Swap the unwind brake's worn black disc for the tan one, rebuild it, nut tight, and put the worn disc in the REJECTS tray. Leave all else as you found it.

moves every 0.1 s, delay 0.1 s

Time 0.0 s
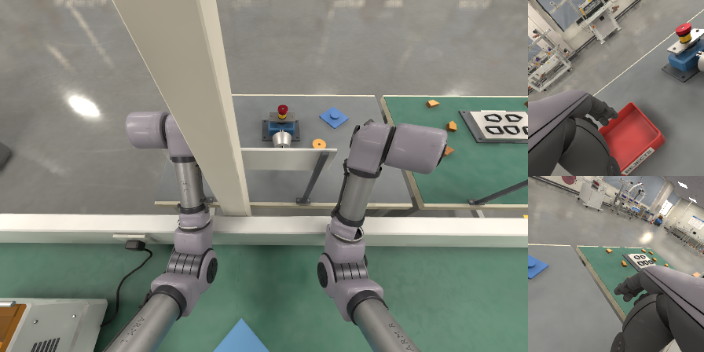C562 R584613328498599517583492555096t515488623i526605624m505606625r484606622l460602603e548631260 L451628348500600500499500400096t515512623i526395624m505394625r484394622l460398603e463629263 E501562

hold
E500491
E500469
E499437
E499403
E499375
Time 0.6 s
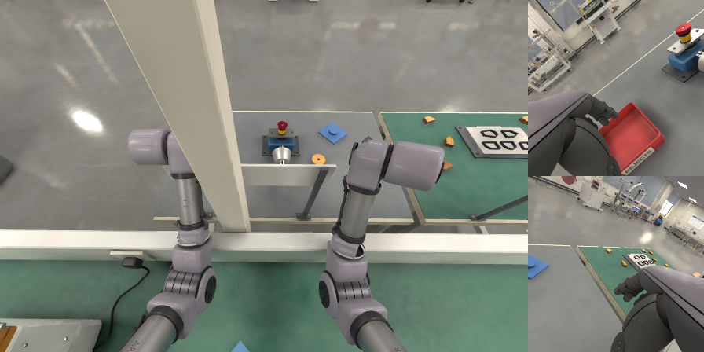C556 R584614326498599517583492555096t515488623i526605624m505606625r484606622l460602603e548633258 L451630346500600500499500400096t515512623i526395624m505394625r484394622l460398603e463631261 E501556

E499358
E499355
E498366
E499389
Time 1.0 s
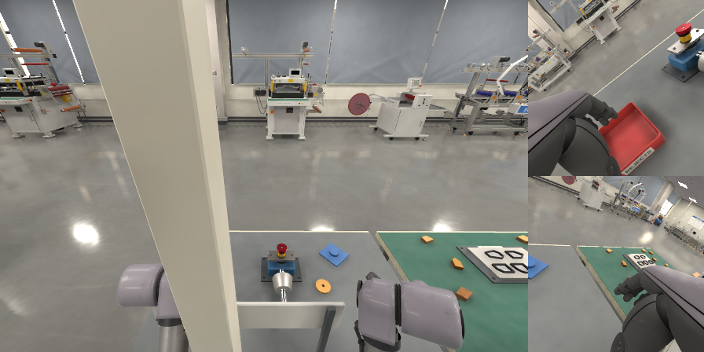C524 R583626319498599517583492555096t515488623i526605624m505606625r484606622l460602603e548644251 L451641339500600500499500400096t515512623i526395624m505394625r484394622l460398603e463642254 E500524

E499422
hold
hold
hold
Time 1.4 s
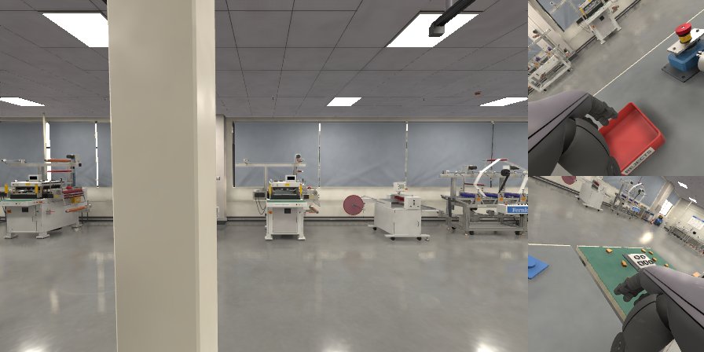C501 R583635318498599517583492555096t515488623i526605624m505606625r484606622l460602603e548654251 L450650338500600500499500400096t515512623i526395624m505394625r484394622l460398603e463651253 E500501

hold
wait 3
E497506
E489525
E475555
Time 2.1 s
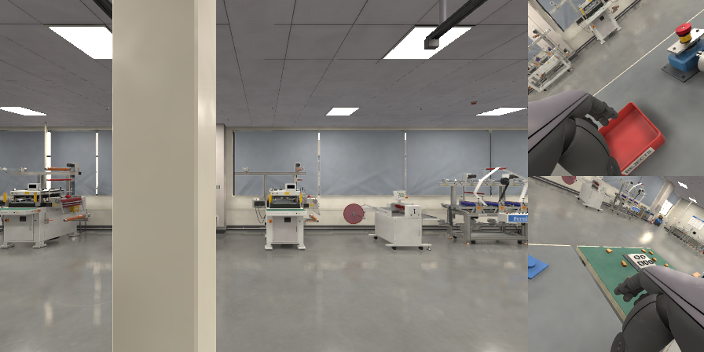C500 R583636319498599517583492555096t515488623i526605624m505606625r484606622l460602603e548654251 L450651338500600500500500400096t515512623i526395624m505394625r484394622l460398603e462652253 E500500

E460589
E446619
E436640
E432649
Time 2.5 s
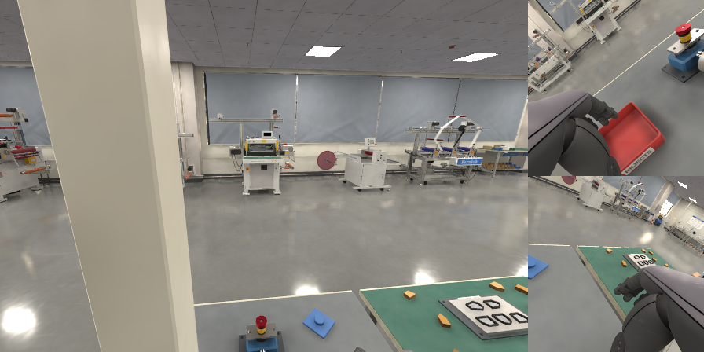C518 R569628329496599516574492566096t515488623i526605624m505606625r484606622l460602603e544647257 L435643330500600500514500401096t515512623i526395624m505394625r484394622l460398603e459644247 E492518

E434646
E442628
E454601
E470566
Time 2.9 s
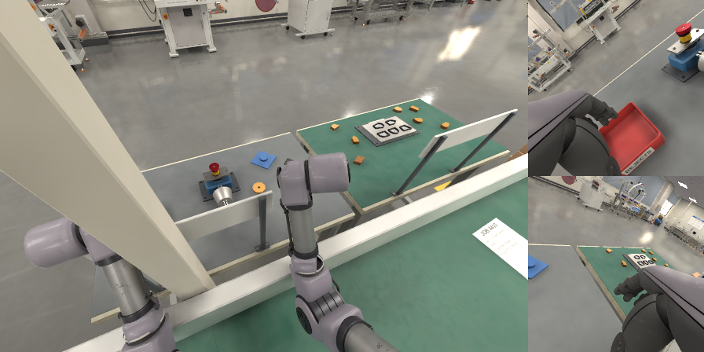C553 R538615350492599514553492585096t515488623i526605624m505606625r484606622l460602603e534634274 L409630313500600500541500409096t515512623i526395624m505394625r484394622l460398603e455631241 E476553

hold
hold
hold
hold
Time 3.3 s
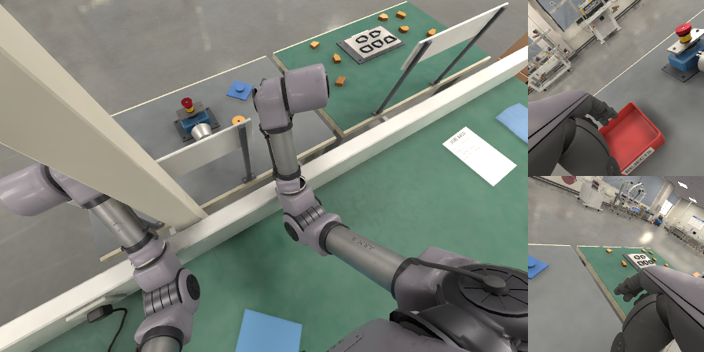C566 R526612357490599513544492590096t515488623i526605624m505606625r484606622l460602603e530630281 L401627307500600500550500413096t515512623i526395624m505394625r484394622l460398603e455628240 E470566

hold
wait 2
R500498500 L500498500
R500495500e500495500 L500495500e500495500
R500490500e500490499 L500490500e500490500
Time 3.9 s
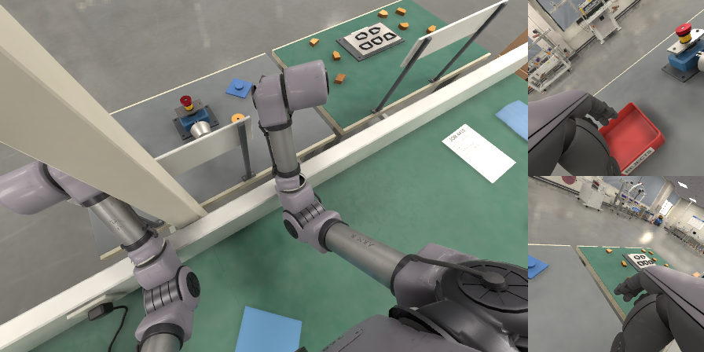C566 R525611357490599513544492590096t515488623i526605624m505606625r484606622l460602603e529630281 L401627307500600500550500413096t515512623i526395624m505394625r484394622l460398603e455628240 E470566

R500486500e501485499 L500486500e500485499
R500482500e500482499 L500482500e500482500
R500478500e500478501 L500477500e500478501
R500474500e499476503 L500474500e499477502
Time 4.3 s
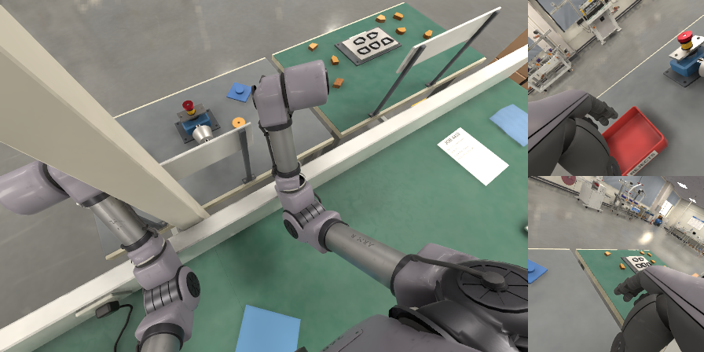C566 R525611357490599513544492590096t515488623i526605624m505606625r484606622l460602603e529631281 L401627307500600500550500413096t515512623i526395624m505394625r484394622l460398603e455629240 E470566

R500475500e499476503 L500475500e499477502
R500477501e499478502 L500477501e499478501
R500478500e500478501 L500478500e500478501
R500480500e500479499 L500480500e500479499
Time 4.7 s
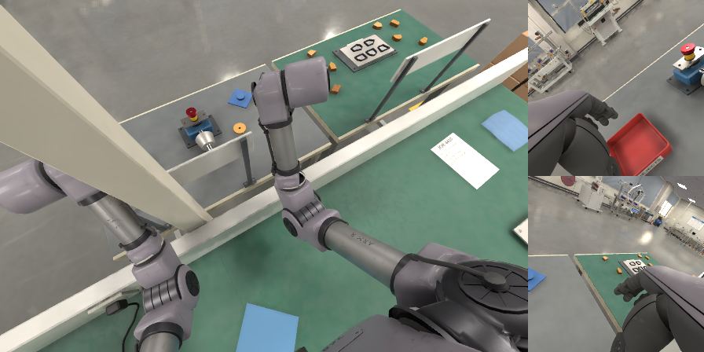C566 R525610357490599513544492590096t515488623i526605624m505606625r484606622l460602603e529630282 L401625307500600500550500413096t515512623i526395624m505394625r484394622l460398603e454628241 E470566

R500480500e500479499 L500480500e500479499
R500479500e500479500 L500479500e500479500
R500479500e500479500 L500480500e500479500
R500479500e500479500 L500479500e500479500
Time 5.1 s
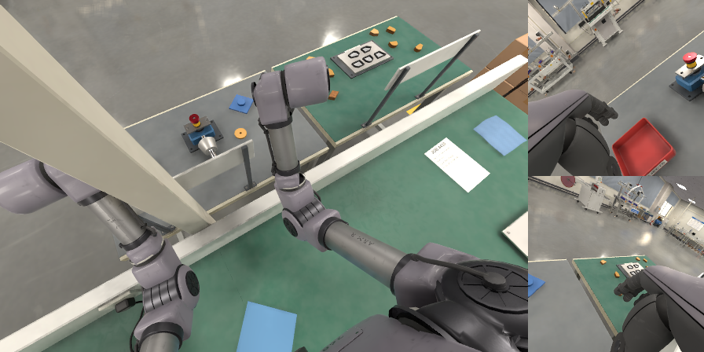C566 R525610357490599513544492590096t515488623i526605624m505606625r484606622l460602603e529630282 L401625307500600500550500413096t515512623i526395624m505394625r484394622l460398603e454628241 E470566

R500480500e500479499 L500479500e500479500
R500479500e500479500 L500478500e500478500
R500478500e500479500 L500478500e500479500
R500479500e500479500 L500479500e500479500
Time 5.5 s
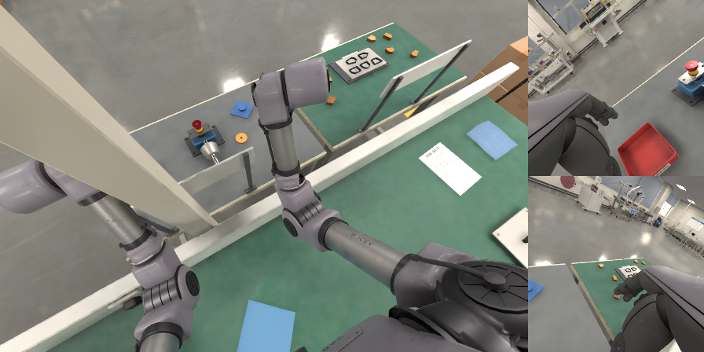C566 R525610357490599513544492590096t515488623i526605624m505606625r484606622l460602603e529630282 L401625307500600500550500413096t515512623i526395624m505394625r484394622l460398603e454628241 E470566

R500479500e500479500 L500479500e500479500
R500480500e500479499 L500480500e500480499
R500479500e500479499 L500480500e500479499
R500479500e500478500 L500479500e500479500
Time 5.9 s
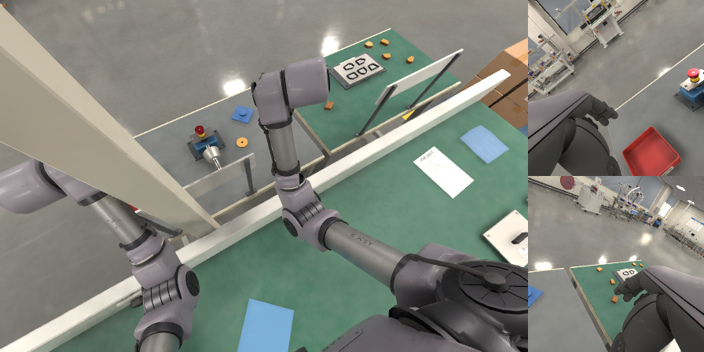C566 R525610357490599513544492590096t515488623i526605624m505606625r484606622l460602603e529630282 L401625307500600500550500413096t515512623i526395624m505394625r484394622l460398603e454628241 E470566

R500479500e500479500 L500479500e500479500
R500479500e500479500 L500479500e500479500
R500479500e500479500 L500479500e500479500
R500479500e500479500 L500479500e500479500
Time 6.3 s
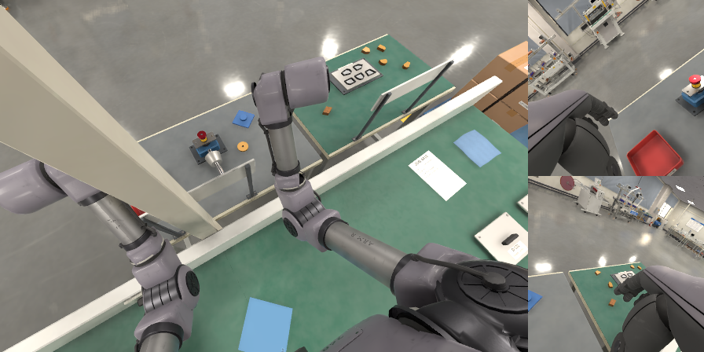C566 R525610357490599513544492590096t515488623i526605624m505606625r484606622l460602603e529630282 L401625307500600500550500413096t515512623i526395624m505394625r484394622l460398603e454628240 E470566

R500479500e500479500 L500479500e500479500
R500480500e500480499 L500480500e500479499
R500483500e501481497 L500483500e501481498
R500487500e502484496 L500487500e501483497
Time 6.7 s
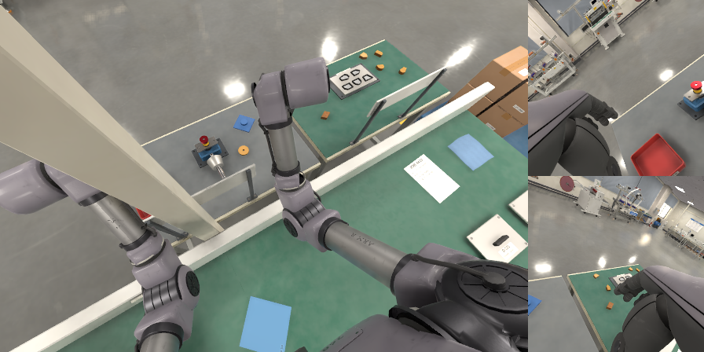C566 R525611357490599513544492590096t515488623i526605624m505606625r484606622l460602603e529631282 L401626307500600500550500413096t515512623i526395624m505394625r484394622l460398603e454628240 E470566

R500491500e501490498 L500491500e501489498
hold
hold
hold
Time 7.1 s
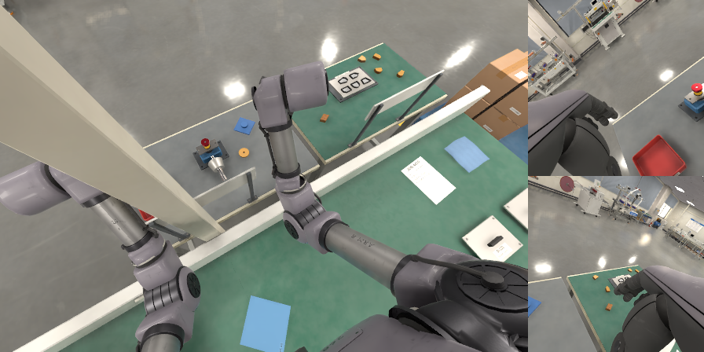C566 R525612357490599513544492590096t515488623i526605624m505606625r484606622l460602603e530630281 L401627307500600500550500413096t515512623i526395624m505394625r484394622l460398603e455628240 E470566

B500498503
B501495508
B501490514
B502486520
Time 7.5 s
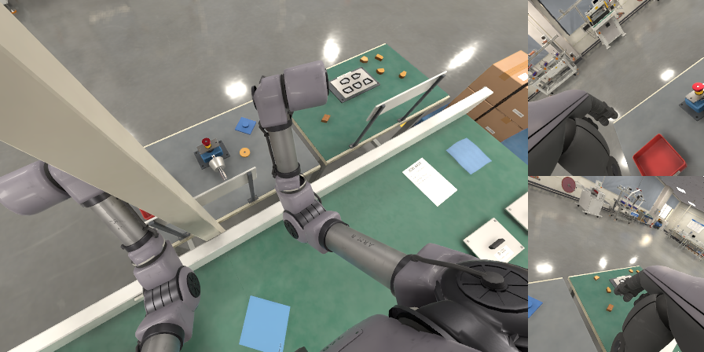C566 R525612357490599513544492590096t515488623i526605624m505606625r484606622l460602603e530630281 L401627307500600500550500413096t515512623i526395624m505394625r484394622l460398603e455628240 E470566

B503481527
B504477534
B504473540
B504469545
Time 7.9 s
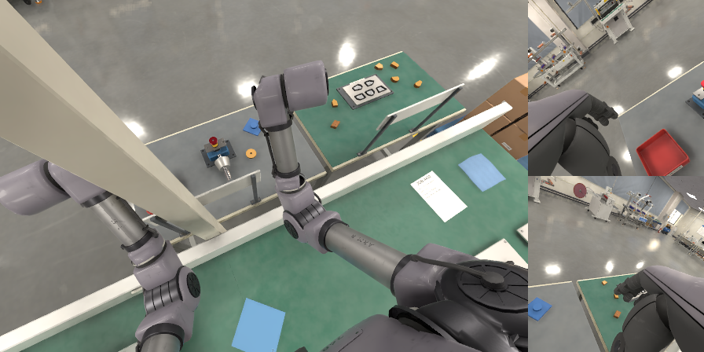C566 R525612357490599513544492590096t515488623i526605624m505606625r484606622l460602603e530630280 L401627307500600500550500413096t515512623i526395624m505394625r484394622l460398603e454628240 E470566

B505466549
B507463554
B508459560
B508455566
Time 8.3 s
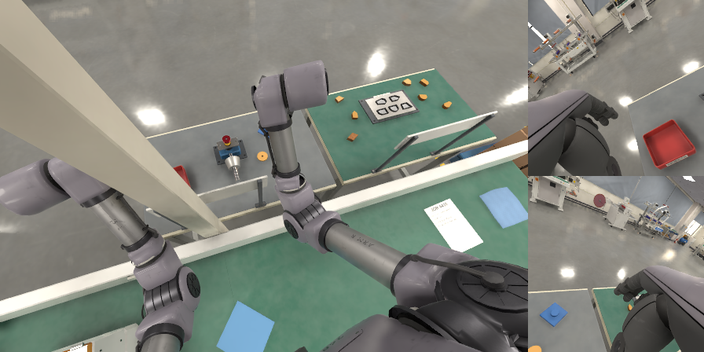C566 R525612357490599513544492590096t515488623i526605624m505606625r484606622l460602603e530630280 L401627307500600500550500413096t515512623i526395624m505394625r484394622l460398603e454628240 E470566

B508453569
B509450574
B510449575
B510447578
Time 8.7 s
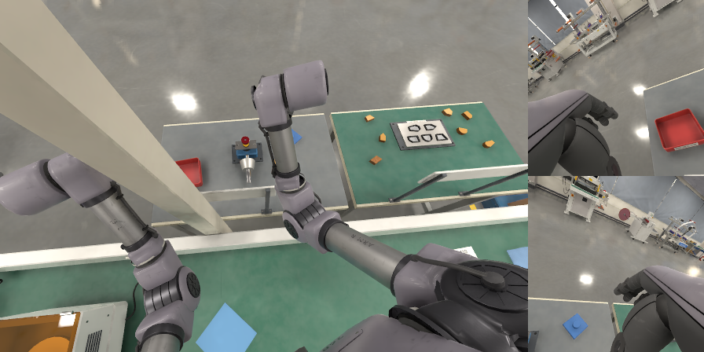C566 R525612357490599513544492590096t515488623i526605624m505606625r484606622l460602603e529630279 L401627307500600500550500413096t515512623i526395624m505394625r484394622l460398603e453628240 E470566

B511444582
B511442585
B511443584
B512442585
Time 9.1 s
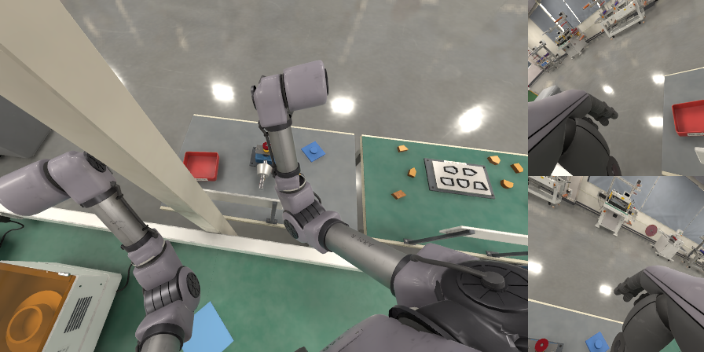C566 R525612357490599513544492590096t515488623i526605624m505606625r484606622l460602603e529630279 L401627307500600500550500413096t515512623i526395624m505394625r484394622l460398603e453628240 E470566

B512441587
B512441587
B512441587
B512440588
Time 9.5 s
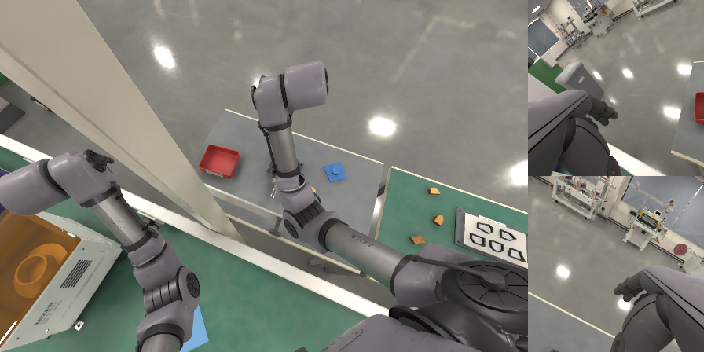C566 R525612357490599513544492590096t515488623i526605624m505606625r484606622l460602603e529630279 L401627307500600500550500413096t515512623i526395624m505394625r484394622l460398603e453628240 E470566

B511442586
B511442585
B511445581
B511446580
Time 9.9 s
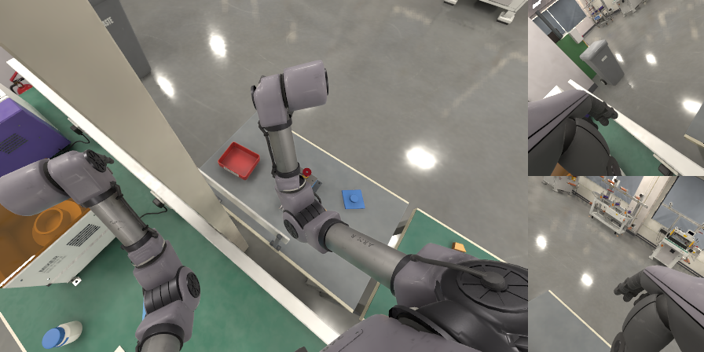C566 R525612357490599513544492590096t515488623i526605624m505606625r484606622l460602603e529630279 L401627307500600500550500413096t515512623i526395624m505394625r484394622l460398603e453628240 E470566

B510447578
B509450573
B509452570
B508456565
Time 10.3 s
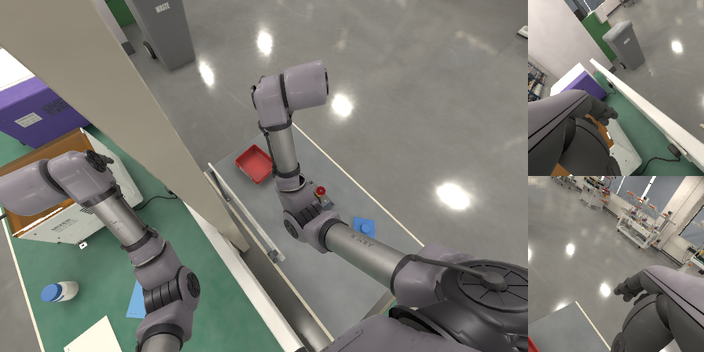C566 R526612357490599513544492590096t515488623i526605624m505606625r484606622l460602603e529630280 L401627307500600500550500413096t515512623i526395624m505394625r484394622l460398603e453628240 E470566

B507458562
B507461557
B506465552
B505469546
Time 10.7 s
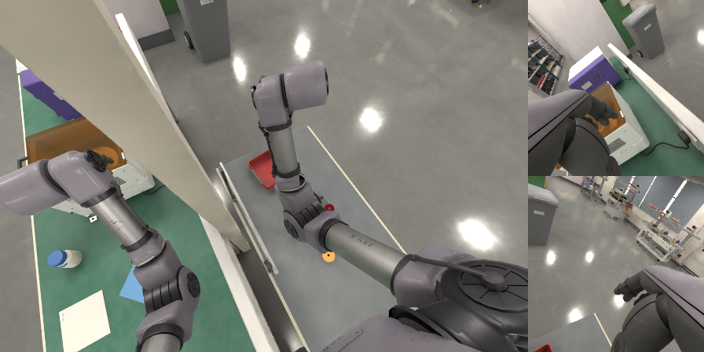C566 R525612357490599513544492590096t515488623i526605624m505606625r484606622l460602603e529630280 L401627307500600500550500413096t515512623i526395624m505394625r484394622l460398603e454628240 E470566

B504473540
B504476535
B503480528
B502484522
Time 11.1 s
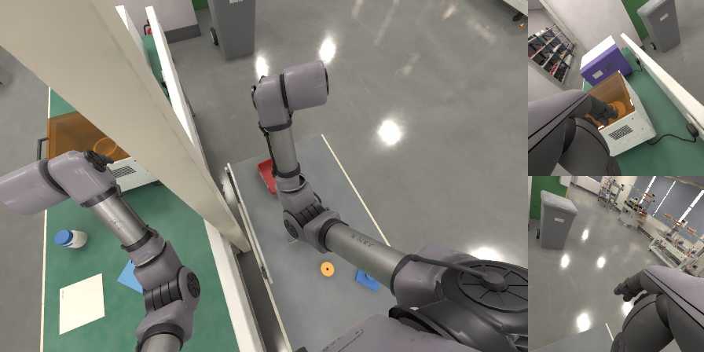C566 R525612357490599513544492590096t515488623i526605624m505606625r484606622l460602603e529630280 L401627307500600500550500413096t515512623i526395624m505394625r484394622l460398603e454628240 E470566

B501489516
B501494510
hold
hold
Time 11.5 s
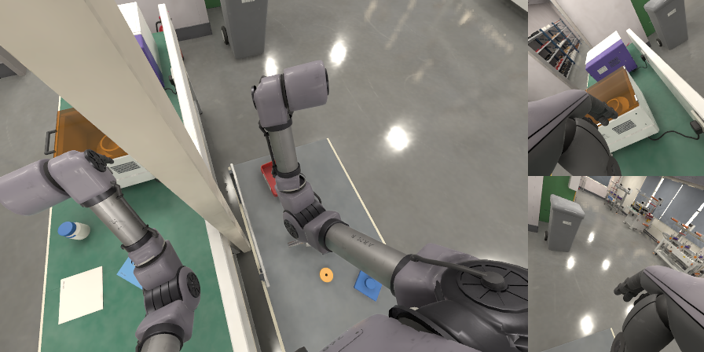C566 R525612357490599513544492590096t515488623i526605624m505606625r484606622l460602603e530630281 L401627307500600500550500413096t515512623i526395624m505394625r484394622l460398603e455628240 E470566

hold
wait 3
Rr501490501l500498501
Rr504458494l505476507
Rr505437467l511447495
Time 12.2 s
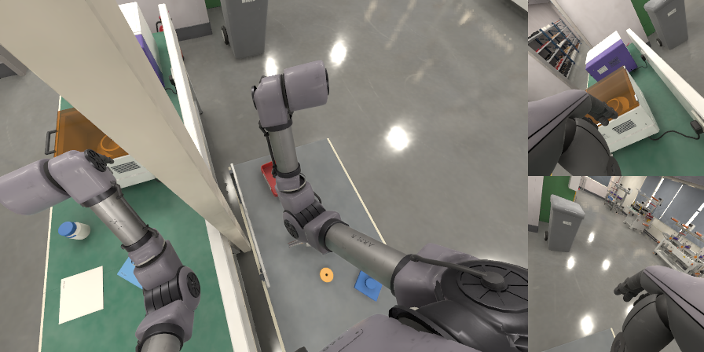C566 R525612357490599513544492590096t515488623i526605624m505606625r484600622l461600604e530630281 L401627307500600500550500413096t515512623i526395624m505394625r484394622l460398603e455628240 E470566

Rr504448447l512439467
Rr501476456l507460453
Rr500495478l502489465
Rr500499493l499502484
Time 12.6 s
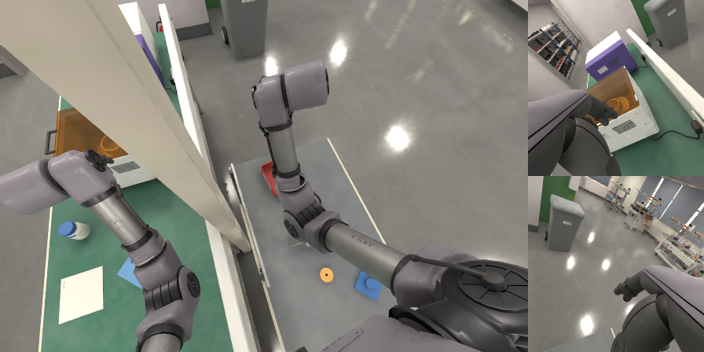C566 R525612357490599513544492590096t515488623i526605624m505606625r489540572l474536570e530630281 L401627307500600500550500413096t515512623i526395624m505394625r484394622l460398603e455628240 E470566

Rr500500495l500501494
R503504496t500503501i500497501m500496500r500501496
R507509490500499500500t500505501i500495501m500495500
R512518482499497499500m500495500l500500499
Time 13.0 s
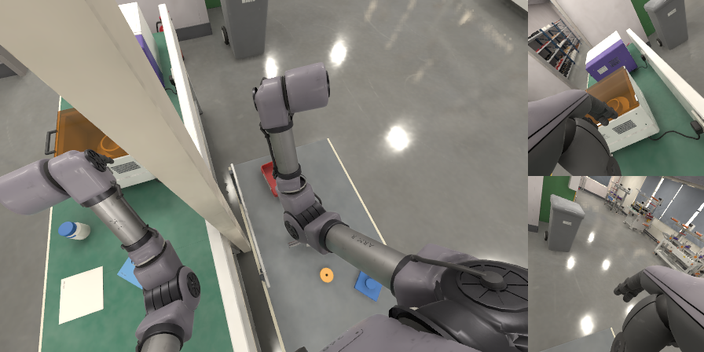C566 R526613356490599513543492590096t515489623i526604625m505604625r489540566l473538560e530631281 L401627307500600500550500413096t515512623i526395624m505394625r484394622l460398603e455628240 E470566

R517526475498496498500t500504501i500497500m500496500
R521531469498496498500t500506501i500498500
R523533467498496498500t500513502i500495501m500494500r500500497l500500498
R524534466498495498500t500500499i500499500m500499500r500501500l500499500
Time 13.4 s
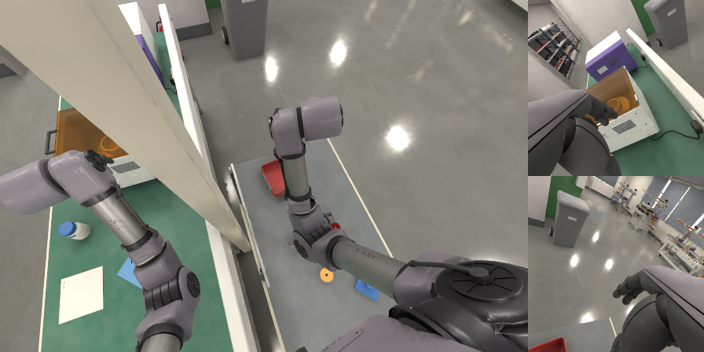C566 R534624345492599511538493592088t515496625i525599626m505599625r489540566l473538560e536639270 L401627307500600500550500413096t515512623i526395624m505394625r484394622l460398603e455628240 E470566

R523533467498495499500t500496499i500501500m500501500r500500501l500500501
R523533467498496499500l500500501
R523533467498496498500
R523534467498496498500
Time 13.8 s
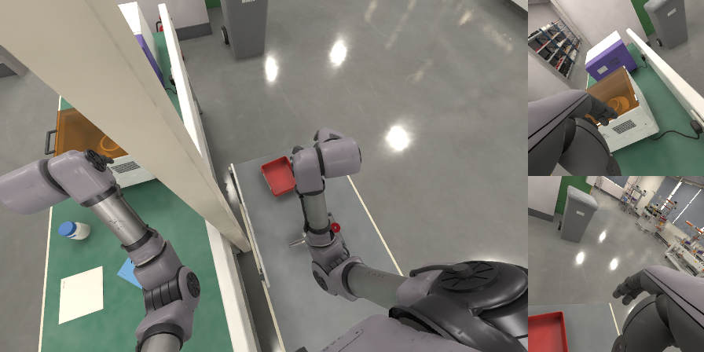C566 R544638331493599508532495595090t515494624i525599626m505599625r489540566l473537560e549648251 L401627307500600500550500413096t515512623i526395624m505394625r484394622l460398603e455628240 E470566

R523534466498495498500
R523533467498495498500
R523533467498496498500
R523533468499496499500
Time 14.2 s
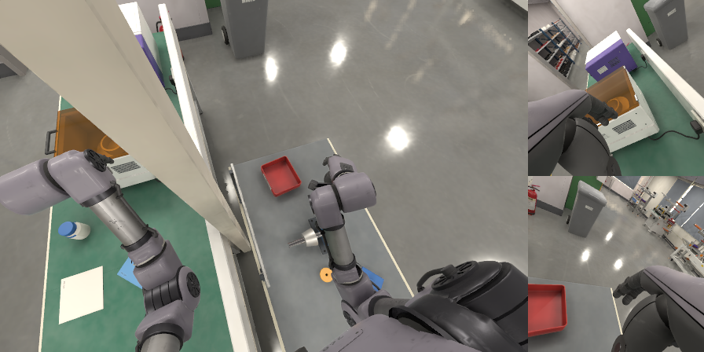C566 R554652317496600505525496597090t515494624i525599626m505599625r489540566l473537560e566650229 L401627307500600500550500413096t515512623i526395624m505394625r484394622l460398603e455628240 E470566

R523533467499496499500
R523532467498496498500
R523533467498495498500
R522533467498495499500
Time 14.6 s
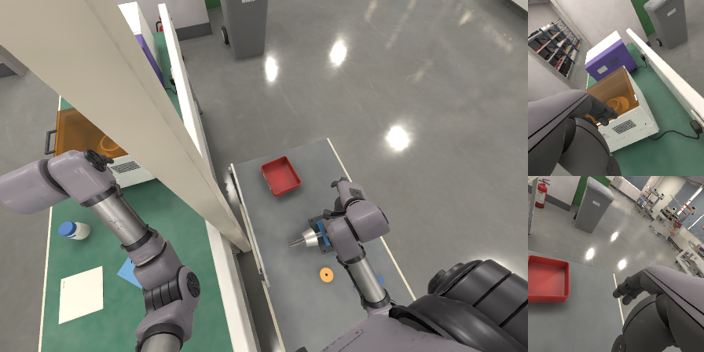C566 R563666303498600503519498598090t515494624i525599626m505599625r489540566l473537560e586642206 L401627307500600500550500413096t515512623i526395624m505394625r484394622l460398603e455628240 E470566

R523533467498496499500
R517529475499497499500
R510523486499497499500
R504516494
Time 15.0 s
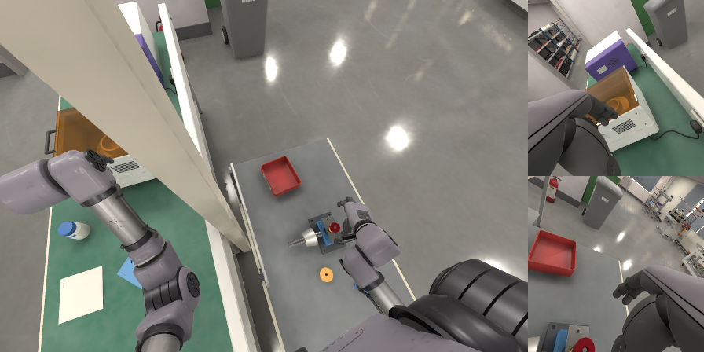C566 R572679291499600500513500599090t515494624i525599626m505599625r489540566l473537560e602628193 L401627307500600500550500413096t515512623i526395624m505394625r484394622l460398603e455628240 E470566

hold
hold
hold
R500500500
R500503500t500503500i500499500m500498500
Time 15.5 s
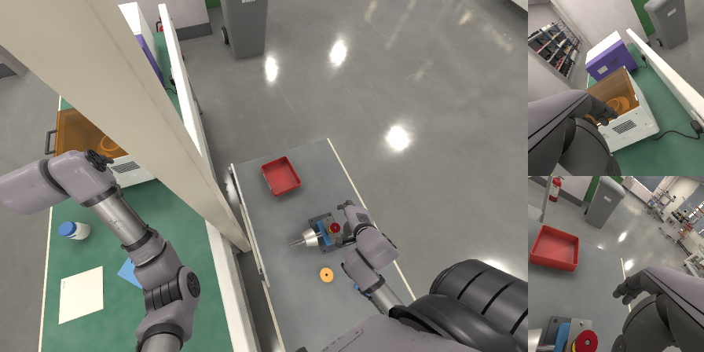C566 R572682290500600500512500599090t515494624i525599626m505599625r489540566l473537560e604626192 L401627307500600500550500413096t515512623i526395624m505394625r484394622l460398603e455628240 E470566

R501513498t500506500i500495500m500494500
R501521497t500509500i499492500m500491500
R501523498t500511500i499490500m500489500
R500520499t500505500i499491500m500495500
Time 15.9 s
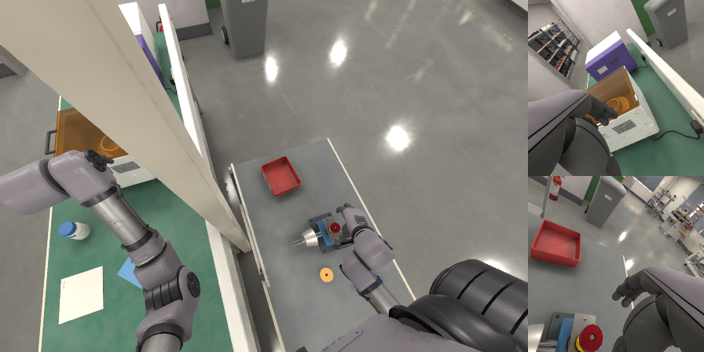C566 R573688289500600500512500599076t515501624i525593626m505592625r489540566l473537560e603627191 L401627307500600500550500413096t515512623i526395624m505394625r484394622l460398603e455628240 E470566

R500511500t500505500i500497500m500495500
Ri500497500
Rt500511500i500497500m500495500r500500499l500500499
Rt500501500i500500499m500499500l500501500
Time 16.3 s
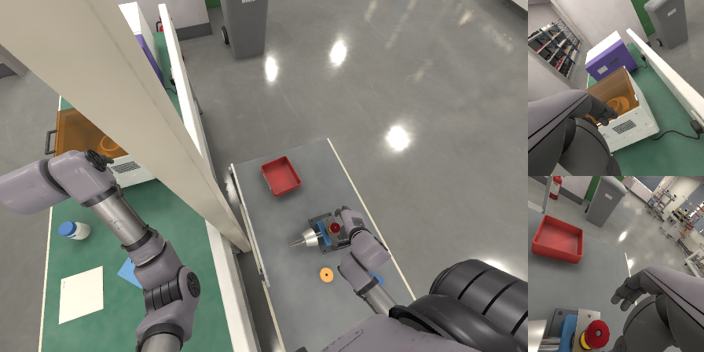C566 R573692289500600500512500599064t515508624i524586626m505586625r489540566l473537560e602627192 L401627307500600500550500413096t515512623i526395624m505394625r484394622l460398603e455628240 E470566

R500502500t500501500i500498500m500498500l500500501
R500509500t500502500i500496500m500495500l500500501
R500517500t500504500r500500501
R500521499t500504500i500496500m500495500
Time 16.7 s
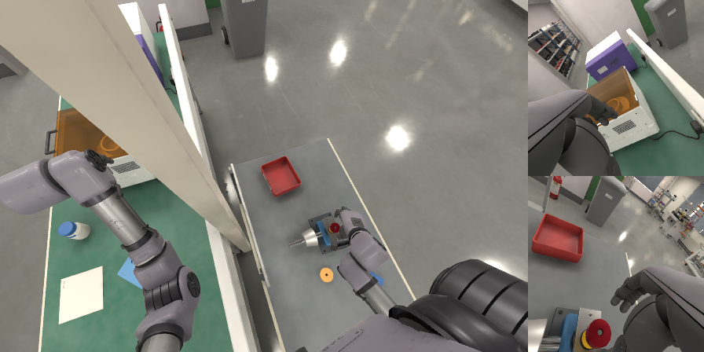C566 R573694289500600500512500599056t515512624i524583626m505582625r489540566l473538560e602628192 L401627307500600500550500413096t515512623i526395624m505394625r484394622l460398603e455628240 E470566

R499520500t500504500i500495500m500496500
R499515500t500509499i500495499m500495499r500500499l500500498
R500509500t501523495i499488498m500489497r500500497l500500497
R501505499t499500500i500499500m500499500r500500499l500500499
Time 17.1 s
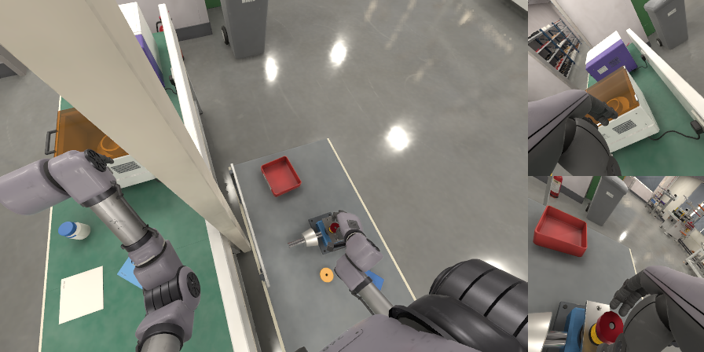C566 R572702289500600500512500599042t515519624i523577625m505576625r489540566l473538559e600629193 L401627307500600500550500413096t515512623i526395624m505394625r484394622l460398603e455628240 E470566

Rt500494501m500503501r500500501l500500501
R500500501t499490502i500505501
Rt500495501
Rt500502500i500498500m500498500
